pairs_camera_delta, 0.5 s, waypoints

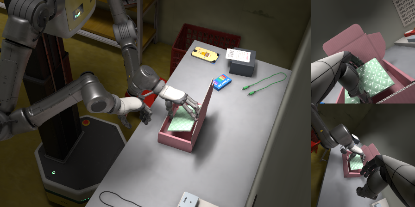R -72 65 1396, 16 69 71, 85 -46 26, 39, tips 14 23 134, 25 79 135, 6 79 135, -12 79 132. L 114 57 1588, 36 79 49, -84 5 53, 103, tips 9 9 133, 25 -109 136, 7 -111 135, -11 -110 131. Base. Camera 2152, 3 -67 -74

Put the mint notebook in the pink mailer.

R: position x=+0 y=+0 z=+0 grip=-1 thumb thumb_x=+0 thumb_y=+0 thumb_z=+0 index index_x=+0 index_y=-1 index_z=+0 middle middle_x=+0 middle_y=+0 middle_z=+0 | L: position x=+0 y=+28 z=+32 rotation rx=+2.4 ry=-4.4 rz=+3.8 grip=-15 thumb thumb_x=-4 thumb_y=-22 thumb_z=+3 index index_x=-1 index_y=+17 index_z=+3 middle middle_x=+0 middle_y=+0 middle_z=-1 ring ring_x=+0 ring_y=+6 ring_z=+1 | base forward=+0 left=+0 turn_left=+0.0
